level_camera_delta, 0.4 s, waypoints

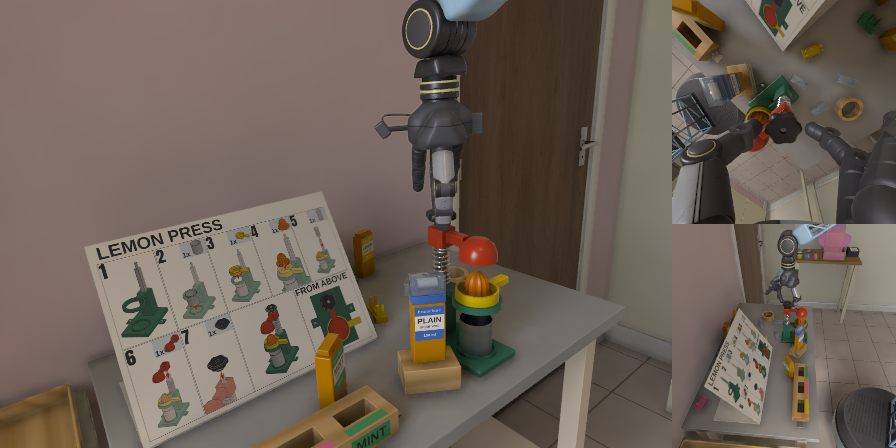R 159 209 708, 0 100 0, 13 0 99, 58, tips 0 -42 176, 30 125 157, 0 39 178, -30 124 157. Base. Camera 456, -2 30 95, 100 8 0

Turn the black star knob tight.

R500500500500410501501t500500500i500500500m500500500r500500501 B500500500
